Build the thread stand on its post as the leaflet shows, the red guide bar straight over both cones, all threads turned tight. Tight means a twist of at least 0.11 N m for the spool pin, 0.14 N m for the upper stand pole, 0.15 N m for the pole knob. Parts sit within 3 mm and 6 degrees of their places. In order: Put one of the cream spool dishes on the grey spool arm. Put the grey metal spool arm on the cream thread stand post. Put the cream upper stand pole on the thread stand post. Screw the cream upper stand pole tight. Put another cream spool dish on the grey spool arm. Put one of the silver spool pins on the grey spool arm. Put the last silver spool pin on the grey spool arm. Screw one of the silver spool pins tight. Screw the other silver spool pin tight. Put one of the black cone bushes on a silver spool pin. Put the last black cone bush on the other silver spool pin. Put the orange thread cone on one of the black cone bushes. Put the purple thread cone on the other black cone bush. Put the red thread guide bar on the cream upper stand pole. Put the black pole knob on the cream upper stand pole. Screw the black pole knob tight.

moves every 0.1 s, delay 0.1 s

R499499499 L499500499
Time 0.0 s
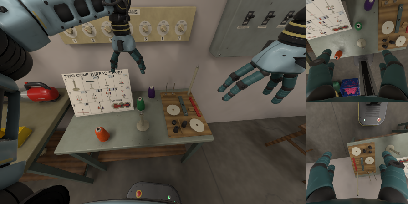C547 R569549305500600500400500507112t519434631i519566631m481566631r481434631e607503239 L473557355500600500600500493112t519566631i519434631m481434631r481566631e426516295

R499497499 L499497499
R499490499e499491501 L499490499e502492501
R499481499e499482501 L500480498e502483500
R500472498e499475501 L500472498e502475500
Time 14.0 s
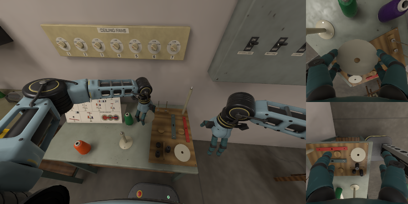C547 R565613300500600500493500400112t519434631i519566631m481566631r481434631e625547253 L488624340501600501556499583085t519551631i519450632m481449632r481552632e421553304

L470462503
L480474501
L489486500
hold
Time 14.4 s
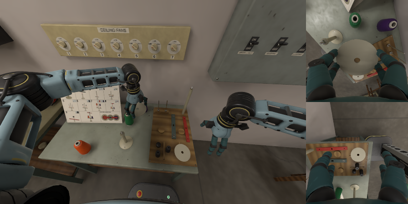C547 R565613300500600500493500400112t519434631i519566631m481566631r481434631e625547253 L477610341501600501556499583085t519551631i519450632m481449632r481552632e412546300

hold
hold
hold
B500501504
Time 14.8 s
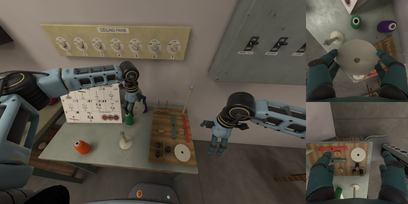C547 R565613300500600500493500400112t519434631i519566631m481566631r481434631e625547253 L476608341500600500556500583085t519551631i519450632m481449632r481552632e411545300

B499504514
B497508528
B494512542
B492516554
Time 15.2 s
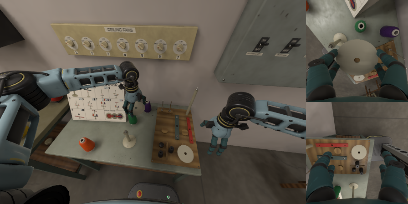C547 R565613300499600500493500400112t519434631i519566631m481566631r481434631e625547251 L476608341500600500556500583085t519551631i519450632m481449632r481552632e412545301

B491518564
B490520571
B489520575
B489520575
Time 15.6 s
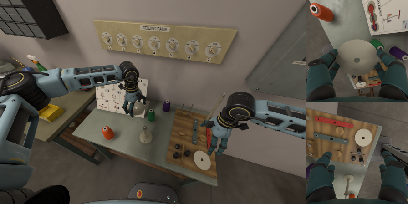C547 R565613300500600500493500400112t519434631i519566631m481566631r481434631e625547253 L476609341500600500556500583085t519551631i519450632m481449632r481552632e411545299

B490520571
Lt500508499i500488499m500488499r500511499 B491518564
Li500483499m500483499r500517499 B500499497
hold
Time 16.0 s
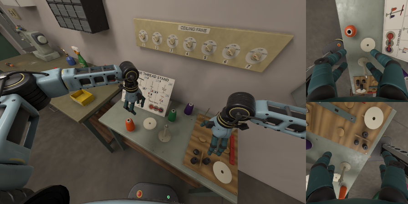C547 R566613300500600500493500400112t519434631i519566631m481566631r481434631e627547252 L476609341501600500556499583062t519542632i519464632m481464632r481536633e414545301

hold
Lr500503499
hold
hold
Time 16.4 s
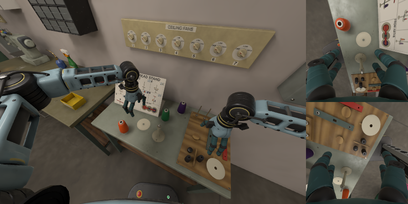C547 R564614300499600499493499400112t519434631i519566631m481566631r481434631e622547253 L475608341499600500556500583080t519548631i519452631m481453631r481548631e409545299

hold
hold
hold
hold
